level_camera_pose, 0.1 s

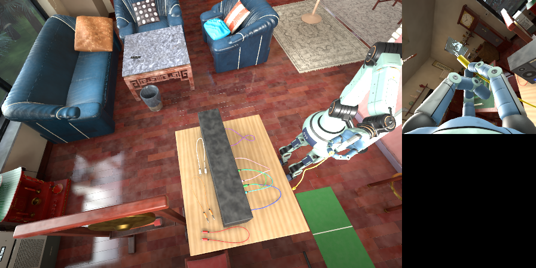R 427 641 277, -87 -6 -48, -6 100 -1, 12, tips 0 28 100, 6 3 146, -7 3 146. Base. Camera 1254, -8 86 51, 100 9 0
R607660319413494452494600499012t500500500i500500500m500500500 B500500500

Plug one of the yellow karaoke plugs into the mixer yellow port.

R607660319413494452494600499017i482500490m517498490
